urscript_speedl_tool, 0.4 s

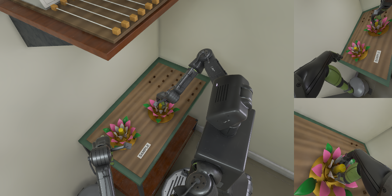R 48 1096 823, 1 100 2, -45 -2 89, 27, tips 15 24 125, 24 67 126, 6 67 126, -10 42 55, -22 42 51. L -211 882 399, 0 100 0, 32 0 -95, 96, tips 15 12 123, 21 -106 124, 4 -106 125, -13 -107 122, -28 -104 102. Base. Camera 1192, -3 78 63, 100 4 0

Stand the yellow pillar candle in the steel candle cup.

speedl(in_tool([0.001, 0.002, -0.034, 0.00, 0.00, 0.00]), a=5) # right
rq_move(155) # right
set_thumb([0.000, -0.005, 0.000]) # right
set_index([0.000, 0.011, 0.000]) # right
set_middle([0.000, 0.011, 0.000]) # right
set_ring([-0.001, -0.005, 0.015]) # right
set_little([-0.001, -0.006, 0.011]) # right
speedl(in_tool([0.000, 0.000, 0.000, 0.00, 0.00, 0.00]), a=5) # left
rq_move(0) # left
set_thumb([0.000, 0.000, 0.000]) # left
set_index([0.000, 0.000, 0.000]) # left
set_middle([0.000, 0.000, 0.000]) # left
set_ring([0.000, 0.000, 0.000]) # left
set_little([0.000, 0.000, 0.000]) # left
set_base([0.000, 0.000, 0.000])
